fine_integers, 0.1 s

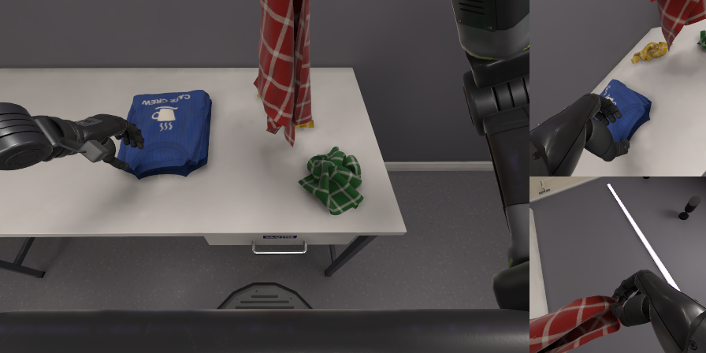R 500 -35 1402, 75 0 -67, 51 64 57, 0, tips 15 43 122, 21 58 125, 4 58 125, -13 53 121, -28 55 109. L 400 304 1033, 9 -2 -100, -96 25 -9, 42, tips 15 -19 124, 21 -75 125, 4 -75 125, -13 -76 122, -28 -77 109. Base. Head 0 57. Camera 61 2 1469, 54 0 -84, 0 -100 0
49983,-3457,140202,9879,21222,4418,0,1537,4292,12210,2110,5757,12463,426,5768,12462,-1280,5338,12148,-2806,5488,10944,40050,30389,103302,-18808,24425,-1123,4162,1464,-1856,12380,2130,-7534,12531,381,-7502,12498,-1255,-7560,12154,-2765,-7747,10917,0,0,0,-14,10005

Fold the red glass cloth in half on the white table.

49993,-3439,140216,9876,21218,4416,0,1590,4847,11970,2018,5228,12309,436,5489,12334,-1276,5394,12133,-2794,5532,10945,40043,30393,103303,-18796,24434,-1150,4136,1475,-1836,12382,2126,-7545,12530,385,-7446,12494,-1250,-7490,12150,-2759,-7755,10915,6,10,1,-14,9986
